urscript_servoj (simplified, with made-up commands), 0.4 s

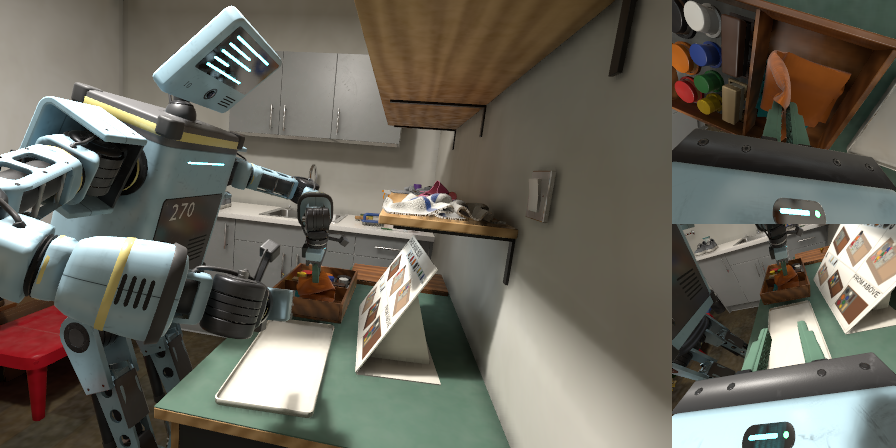R joints 77 71 -82 103 -24 59 -99, 397 -223 1007, -8 95 -30, 100 9 1, 38. L joints 89 52 -94 122 -113 97 75, 371 276 903, 0 28 -96, 5 -96 -28, 8. Torso joints 484. Base. Camera 613 -847 1259, -17 97 -15, 98 18 9
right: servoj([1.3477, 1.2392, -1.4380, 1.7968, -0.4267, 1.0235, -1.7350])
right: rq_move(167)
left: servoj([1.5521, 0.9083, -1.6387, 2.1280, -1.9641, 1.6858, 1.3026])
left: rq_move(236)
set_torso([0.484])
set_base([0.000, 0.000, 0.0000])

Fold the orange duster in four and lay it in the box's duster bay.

left: servoj([1.5460, 0.8829, -1.6445, 2.1141, -1.9700, 1.6941, 1.3152])
left: rq_move(243)
set_base([0.000, 0.000, -0.0002])
